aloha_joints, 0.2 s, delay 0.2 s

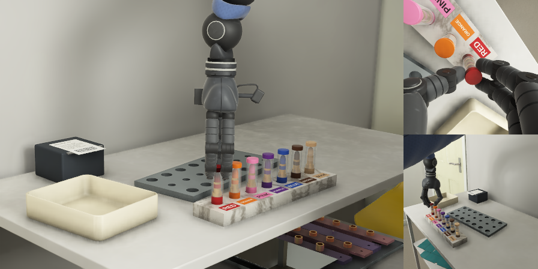R joints 112 9 -110 106 -63 18 68, 649 151 101, -4 8 -100, -50 86 9, 12, tips 0 -18 176, 15 16 177, -15 17 178. Torso joints 570. Camera 67 1276 472, 47 -85 -24, -87 -49 2
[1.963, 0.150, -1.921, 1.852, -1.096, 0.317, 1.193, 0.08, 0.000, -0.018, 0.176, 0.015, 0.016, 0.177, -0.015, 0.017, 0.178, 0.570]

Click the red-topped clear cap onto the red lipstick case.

[1.971, 0.152, -1.914, 1.852, -1.102, 0.327, 1.193, 0.00, 0.000, -0.011, 0.173, 0.015, 0.011, 0.175, -0.015, 0.009, 0.175, 0.570]
